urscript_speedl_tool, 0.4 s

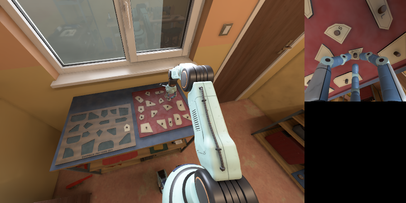R 158 709 619, 0 100 1, 77 0 64, 25, tips 0 -20 146, 18 10 146, -18 11 146. Base. Head -13 52. Camera 754, 0 78 62, 100 0 0

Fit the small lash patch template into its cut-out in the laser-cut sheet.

speedl(in_tool([-0.002, -0.001, 0.042, 0.00, 0.00, 0.00]), a=5)
rq_move(233)
set_thumb([0.000, 0.007, 0.000])
set_index([-0.008, -0.004, 0.000])
set_middle([0.004, -0.003, 0.000])
set_base([0.000, 0.000, 0.000])
set_head([0.00, 0.00])
